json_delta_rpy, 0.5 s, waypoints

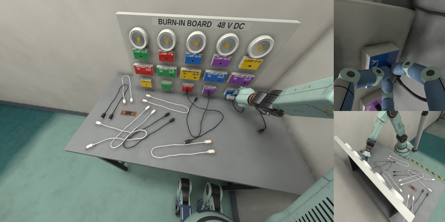R 578 -71 866, 76 17 -63, -65 30 -70, 5, tips 0 -5 141, 12 5 143, -14 5 144. Base. Head 10 54. Camera 72 223 1323, 59 10 -80, 17 -99 0

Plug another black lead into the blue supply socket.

{"arm": {"position": {"x": -29.8, "y": -4.4, "z": 15.2}, "rotation": {"roll": 0.0, "pitch": 0.1, "yaw": -0.1}, "grip": 0.07, "thumb": {"thumb_x": 0.0, "thumb_y": -2.5, "thumb_z": -1.1}, "index": {"index_x": 1.7, "index_y": 1.9, "index_z": -0.2}, "middle": {"middle_x": -1.0, "middle_y": 1.5, "middle_z": -0.3}}, "base": {"forward": -0.5, "left": 0.1, "turn_left": 0.0}}
